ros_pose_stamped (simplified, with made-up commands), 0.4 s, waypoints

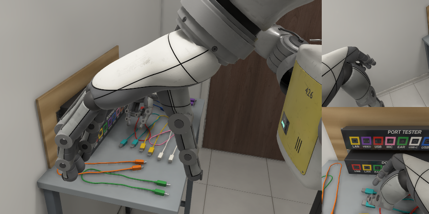R 570 -200 80, 21 53 -82, 93 -36 0, 13, tips 15 30 134, 17 71 136, 7 47 80, -11 44 71. L 463 403 396, 0 0 -100, -100 0 0, 104, tips 9 10 133, 25 -112 135, 6 -113 135, -11 -113 131. Base. Camera 423 642 585, 6 -89 -46, -100 -9 4
right_pose: {position: {x: 0.5703, y: -0.1995, z: 0.0799}, orientation: {x: -0.787, y: -0.540, z: -0.248, w: 0.168}}
right_gripper: {position: 0.0131}
right_thumb: {thumb_x: 0.0151, thumb_y: 0.0297, thumb_z: 0.1342}
right_index: {index_x: 0.0167, index_y: 0.0709, index_z: 0.1355}
right_middle: {middle_x: 0.0068, middle_y: 0.0470, middle_z: 0.0802}
right_ring: {ring_x: -0.0113, ring_y: 0.0438, ring_z: 0.0712}
left_pose: {position: {x: 0.4630, y: 0.4028, z: 0.3962}, orientation: {x: 0.707, y: -0.707, z: -0.001, w: 0.001}}
left_gripper: {position: 0.1037}
left_thumb: {thumb_x: 0.0088, thumb_y: 0.0099, thumb_z: 0.1331}
left_index: {index_x: 0.0249, index_y: -0.1125, index_z: 0.1348}
left_middle: {middle_x: 0.0065, middle_y: -0.1126, middle_z: 0.1353}
left_ring: {ring_x: -0.0114, ring_y: -0.1132, ring_z: 0.1313}
base: {forward: 0.0000, left: 0.0000, turn_left: 0.000}

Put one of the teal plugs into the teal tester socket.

right_pose: {position: {x: 0.5961, y: -0.2095, z: 0.0444}, orientation: {x: -0.753, y: -0.585, z: -0.240, w: 0.183}}
right_thumb: {thumb_x: 0.0148, thumb_y: 0.0296, thumb_z: 0.1342}
right_index: {index_x: 0.0166, index_y: 0.0712, index_z: 0.1355}
right_middle: {middle_x: 0.0066, middle_y: 0.0477, middle_z: 0.0803}
right_ring: {ring_x: -0.0113, ring_y: 0.0438, ring_z: 0.0713}
left_pose: {position: {x: 0.4629, y: 0.4027, z: 0.3963}, orientation: {x: 0.707, y: -0.707, z: -0.001, w: 0.000}}
base: {forward: 0.0002, left: 0.0001, turn_left: 0.000}
